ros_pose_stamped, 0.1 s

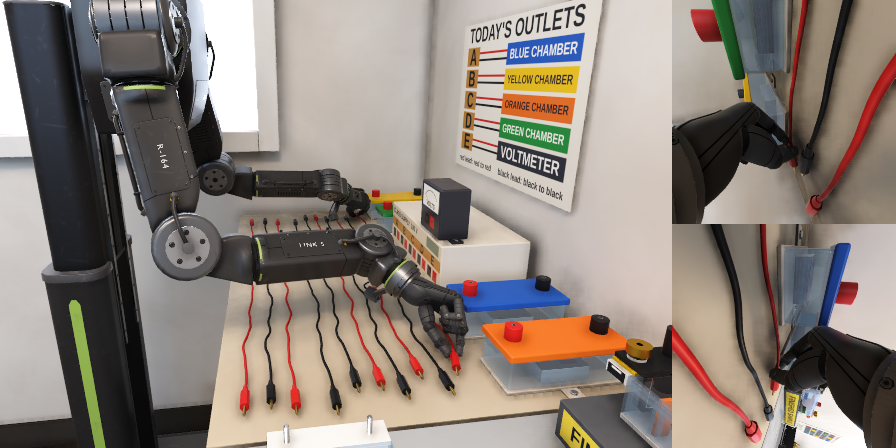R 504 -342 15, 3 -76 -64, 100 1 3, 0, tips 18 34 104, 14 49 106, 5 37 56, -8 35 49, -18 34 45. L 504 413 16, 2 77 -64, -100 0 -3, 0, tips 17 -33 104, 14 -48 105, 5 -37 57, -8 -34 50, -18 -34 46. Base. Camera 234 -935 410, 15 94 -30, 99 -15 0
right_pose: {position: {x: 0.5043, y: -0.3421, z: 0.0154}, orientation: {x: 0.643, y: 0.639, z: -0.286, w: 0.311}}
right_gripper: {position: 0.0000}
right_thumb: {thumb_x: 0.0181, thumb_y: 0.0338, thumb_z: 0.1038}
right_index: {index_x: 0.0142, index_y: 0.0494, index_z: 0.1058}
right_middle: {middle_x: 0.0053, middle_y: 0.0368, middle_z: 0.0557}
right_ring: {ring_x: -0.0083, ring_y: 0.0347, ring_z: 0.0494}
right_little: {little_x: -0.0183, little_y: 0.0340, little_z: 0.0455}
left_pose: {position: {x: 0.5041, y: 0.4127, z: 0.0163}, orientation: {x: -0.646, y: 0.636, z: 0.290, w: 0.307}}
left_gripper: {position: 0.0000}
left_thumb: {thumb_x: 0.0170, thumb_y: -0.0326, thumb_z: 0.1037}
left_index: {index_x: 0.0140, index_y: -0.0483, index_z: 0.1054}
left_middle: {middle_x: 0.0053, middle_y: -0.0366, middle_z: 0.0565}
left_ring: {ring_x: -0.0082, ring_y: -0.0344, ring_z: 0.0499}
left_little: {little_x: -0.0179, little_y: -0.0341, little_z: 0.0457}
base: {forward: 0.0000, left: 0.0000, turn_left: 0.000}

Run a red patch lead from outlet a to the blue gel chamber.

right_pose: {position: {x: 0.5044, y: -0.3422, z: 0.0153}, orientation: {x: 0.643, y: 0.639, z: -0.286, w: 0.311}}
right_thumb: {thumb_x: 0.0177, thumb_y: 0.0400, thumb_z: 0.1016}
right_index: {index_x: 0.0150, index_y: 0.0421, index_z: 0.1035}
right_middle: {middle_x: 0.0052, middle_y: 0.0367, middle_z: 0.0564}
right_ring: {ring_x: -0.0084, ring_y: 0.0348, ring_z: 0.0492}
right_little: {little_x: -0.0180, little_y: 0.0340, little_z: 0.0457}
left_pose: {position: {x: 0.5042, y: 0.4127, z: 0.0163}, orientation: {x: -0.646, y: 0.636, z: 0.290, w: 0.307}}
left_gripper: {position: 0.0005}
left_thumb: {thumb_x: 0.0149, thumb_y: -0.0389, thumb_z: 0.1016}
left_index: {index_x: 0.0150, index_y: -0.0408, index_z: 0.1030}
left_middle: {middle_x: 0.0053, middle_y: -0.0366, middle_z: 0.0568}
left_ring: {ring_x: -0.0083, ring_y: -0.0345, ring_z: 0.0496}
left_little: {little_x: -0.0176, little_y: -0.0341, little_z: 0.0458}
base: {forward: -0.0003, left: -0.0002, turn_left: 0.000}
